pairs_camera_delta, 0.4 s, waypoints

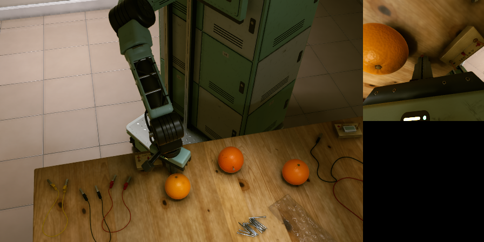R -27 147 1277, 5 57 82, -86 -39 33, 1. Camera 1065, 1 -66 -75

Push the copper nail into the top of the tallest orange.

position x=+1 y=-5 z=-6 rotation rx=-1.4 ry=-0.6 rz=+0.4 grip=-1
